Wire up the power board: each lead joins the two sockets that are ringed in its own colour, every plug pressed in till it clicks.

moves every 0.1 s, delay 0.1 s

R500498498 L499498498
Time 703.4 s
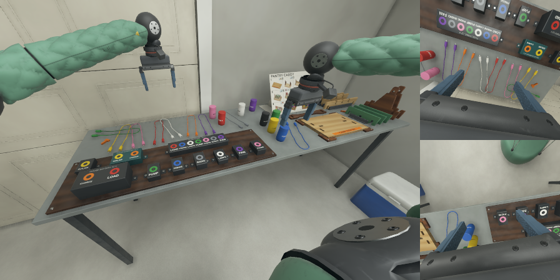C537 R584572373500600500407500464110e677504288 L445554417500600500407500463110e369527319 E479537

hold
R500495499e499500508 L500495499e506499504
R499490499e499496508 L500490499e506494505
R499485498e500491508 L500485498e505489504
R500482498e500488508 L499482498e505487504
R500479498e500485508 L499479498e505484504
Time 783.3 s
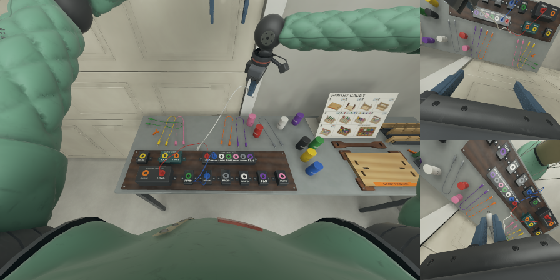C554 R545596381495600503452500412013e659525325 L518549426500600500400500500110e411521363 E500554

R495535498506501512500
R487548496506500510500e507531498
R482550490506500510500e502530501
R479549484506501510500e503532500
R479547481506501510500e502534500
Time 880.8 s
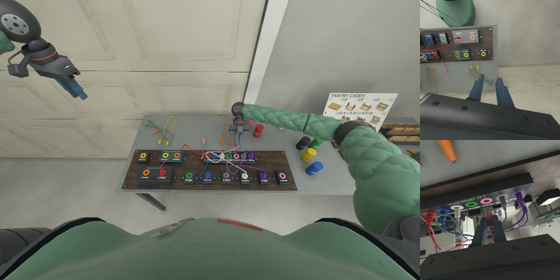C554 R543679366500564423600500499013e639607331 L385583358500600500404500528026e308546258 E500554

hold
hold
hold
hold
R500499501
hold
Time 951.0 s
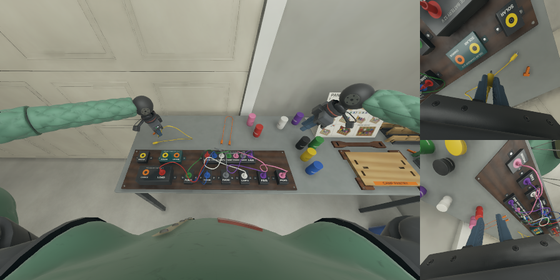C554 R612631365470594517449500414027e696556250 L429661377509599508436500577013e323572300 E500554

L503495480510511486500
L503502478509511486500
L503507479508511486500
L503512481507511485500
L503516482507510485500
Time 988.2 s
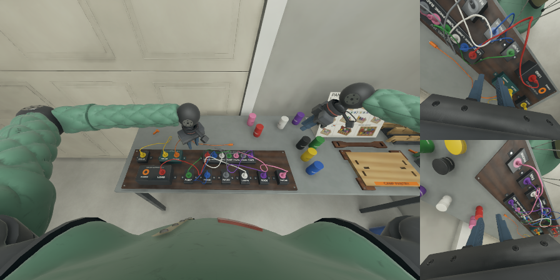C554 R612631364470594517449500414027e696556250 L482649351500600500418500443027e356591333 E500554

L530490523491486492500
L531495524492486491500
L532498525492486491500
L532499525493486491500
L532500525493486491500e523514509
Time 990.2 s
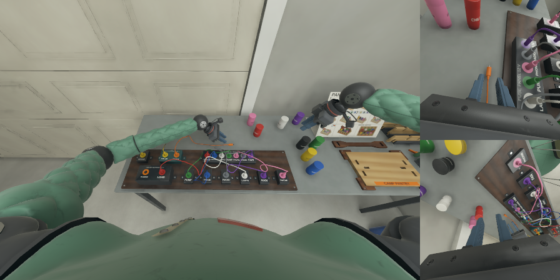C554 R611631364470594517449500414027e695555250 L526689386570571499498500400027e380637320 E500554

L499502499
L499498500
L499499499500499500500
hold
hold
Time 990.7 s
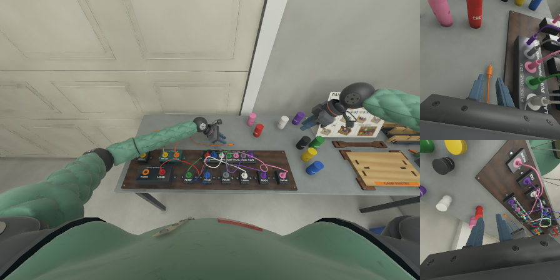C554 R611631364470594517449500414027e695555250 L526690386571571499499500400027e380637319 E500554

hold
L499498499
hold
L499497500
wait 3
L504503499
L509508499500499500500e514503505
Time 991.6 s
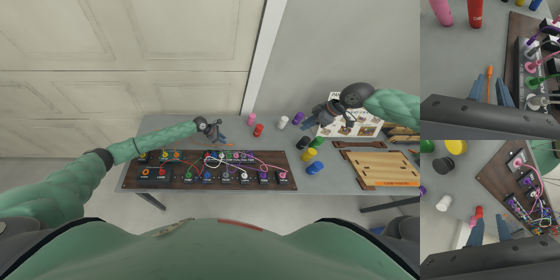C554 R611631364470594517449500414027e695555250 L526690386571571500499500400027e380637320 E500554

L514512500500498500500
L516514501
L516514500500498500500
L512512500
L509510499
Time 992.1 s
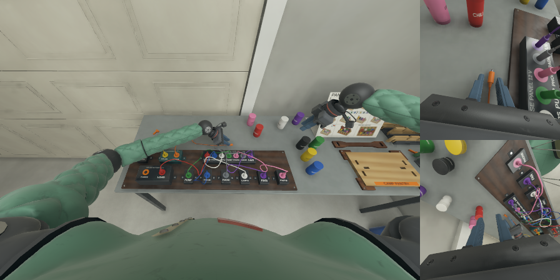C554 R611631364470594517449500414027e695556250 L533697387571571501502500400027e386641320 E500554

L504508500501499500500
L503507500
L503505499
L502503499
hold
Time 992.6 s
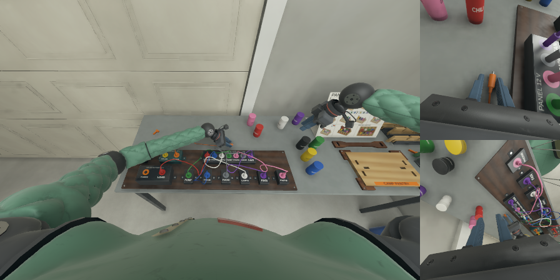C554 R611631364470594517449500414027e695556250 L536702387571571502503500400027e390643320 E500554

hold
L499500500500500500473
hold
hold
hold
L500499499
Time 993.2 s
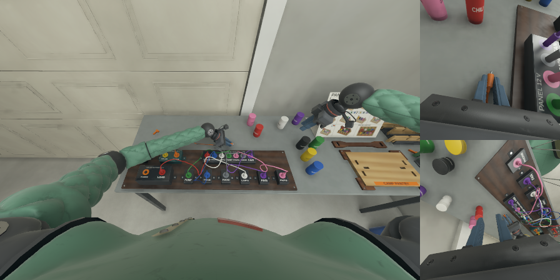C554 R611631365470594517449500414027e695556251 L536702387571570502503500400014e390643320 E500554

L500492499500502502500
L499482499500504504500e504488516
L498468499500507506500e502479523
L496459497500511507500e502474527
L493451496501514509500e503468530
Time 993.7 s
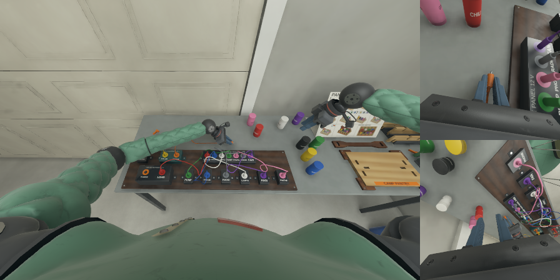C554 R611631364470594517449500414027e695556250 L536693387566575497495500400013e389635327 E500554

L489449494502515511500e502465531
L486448493502516512500e502463530
L484450491502516511500e502463528
L484449492503516511500
L483449491504516511500
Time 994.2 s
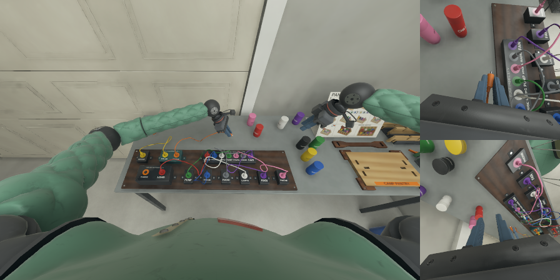C554 R611631364470594517449500414027e695555250 L530667384548586485469501405013e387616341 E500554

L482451491504516511500
L481455492505516511500
L477459492506516510500e500465517
L472465492506516510500e495466513
L465474493506516510500e489469508
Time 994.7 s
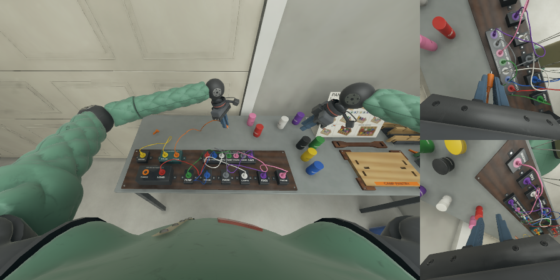C554 R611631364470594517449500414027e695555250 L520645380526595483443501418013e384598349 E500554

L461482494507516509500
L455490495508516508500
L451495495508516508500
L449498495509516508500
L450498495509515507500e470482487
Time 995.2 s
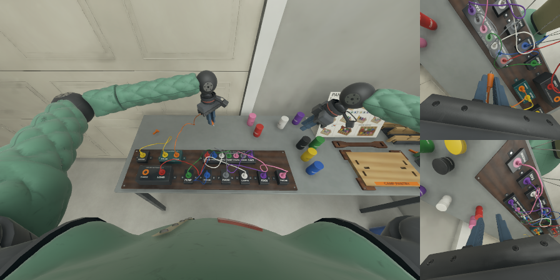C554 R611631364470594517449500414027e695555250 L501638377509599491424501435013e374588347 E500554

L450499495509515507500e467482484
L449498496510515506500e468484481
L450499495510516506500e465487477
L449499495511516505500e464487473
L449499495511516504500e461487468
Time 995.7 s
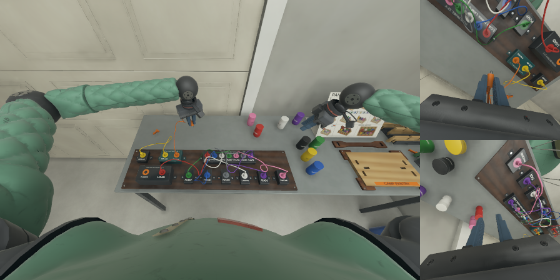C554 R612631364470594517449500414027e696555250 L472638375496599510407500462013e350578333 E500554

L449499495511515503500e460489463
L450499495511515503500e461489460
L449499495511515502500e460488454
L450499496511515502500
L450500494511515501500
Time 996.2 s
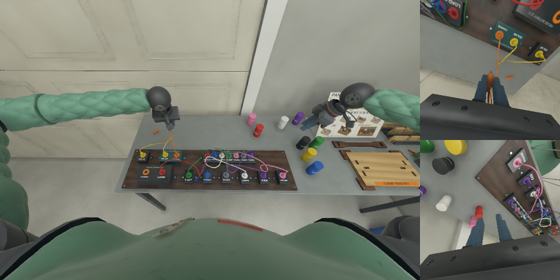C554 R612631364470594517449500414027e696555250 L449638374496596529401500487013e333572315 E500554

L451501491512516500500
L453504486512516499500
L460509476511515499500
L468515466511514498500
L477520458510513498500
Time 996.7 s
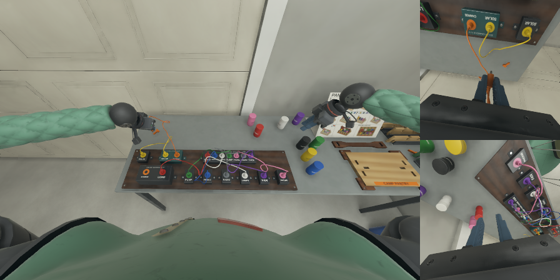C554 R612631365470594517449500414027e696555250 L425641368507588547401500515013e314566281 E500554

L485523454508511498500
L490524452507510498500
L491524452506510497500
L491526453506510497500
L491528457507510497500
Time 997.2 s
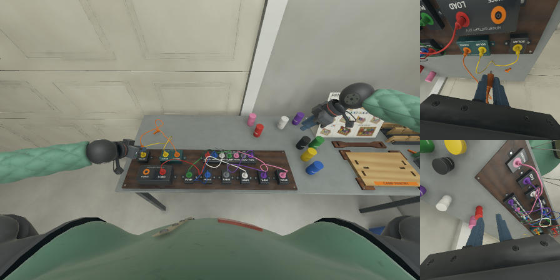C554 R612631365470594517449500414027e696556251 L417653345521579557406500535013e306561252 E500554

L493532466507509497500
L495533478505508497500
L497528490503507498500
L499521496503505498500
L500510499
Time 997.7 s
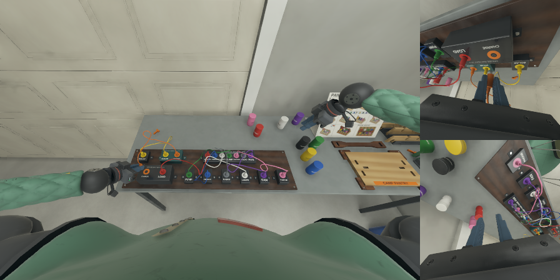C554 R612631366470594517449500414027e696556252 L414670331535571560414500550013e306559245 E500554

hold
hold
hold
hold
hold
